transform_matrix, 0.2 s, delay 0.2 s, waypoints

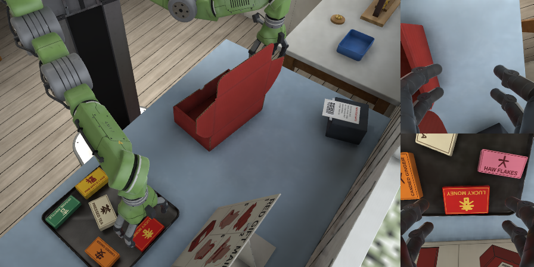R 673 -192 79, 0 0 -100, -29 96 0, 101, tips 18 -58 146, 18 58 147, -18 58 147, -18 -58 147. L 415 439 127, 0 0 -100, 0 100 0, 68, tips 19 42 147, 18 -41 147, -18 -42 147, -18 42 147. Base. Camera 1072 -293 976, -49 34 -80, 56 83 1
right matrix: -0.958 -0.287 -0.004 0.673 -0.287 0.958 0.000 -0.192 0.004 0.001 -1.000 0.079; gripper: 0.101; thumb: 0.018 -0.058 0.146; index: 0.018 0.058 0.147; middle: -0.018 0.058 0.147; ring: -0.018 -0.058 0.147
left matrix: -1.000 -0.002 0.000 0.415 -0.002 1.000 0.001 0.439 0.000 0.001 -1.000 0.127; gripper: 0.068; thumb: 0.019 0.042 0.147; index: 0.018 -0.041 0.147; middle: -0.018 -0.042 0.147; ring: -0.018 0.042 0.147
base: 0.000 0.000 0.000

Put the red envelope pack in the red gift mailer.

right matrix: -0.958 -0.286 0.001 0.672 -0.286 0.958 0.001 -0.193 -0.001 0.001 -1.000 0.019; ring: -0.018 -0.059 0.147
left matrix: -1.000 -0.011 -0.001 0.415 -0.011 1.000 0.002 0.439 0.001 0.002 -1.000 0.127; thumb: 0.019 0.043 0.147; index: 0.018 -0.042 0.147; ring: -0.018 0.043 0.147
